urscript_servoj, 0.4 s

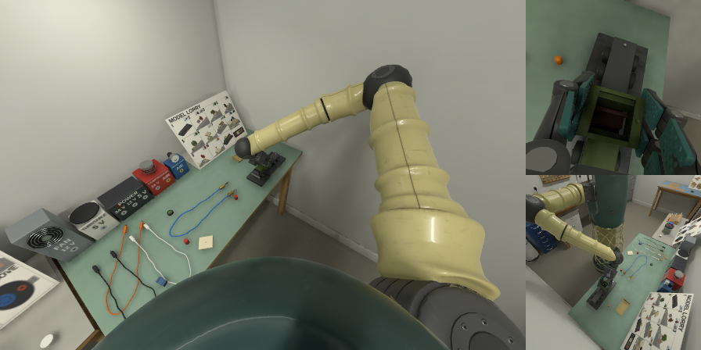R joints 104 30 52 108 61 82 133, 775 -184 849, 42 -47 -77, -74 -67 1, 53. Torso joints 641. Base. Camera 127 -18 1487, 64 -15 -75, -23 -97 0
servoj([1.8238, 0.5164, 0.9130, 1.8906, 1.0568, 1.4361, 2.3223])
rq_move(134)
set_torso([0.641])
set_base([0.000, 0.000, 0.0000])

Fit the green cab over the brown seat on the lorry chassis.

servoj([1.8187, 0.5158, 0.9104, 1.8875, 1.0520, 1.4329, 2.3242])
rq_move(156)
set_base([0.000, 0.000, -0.0003])
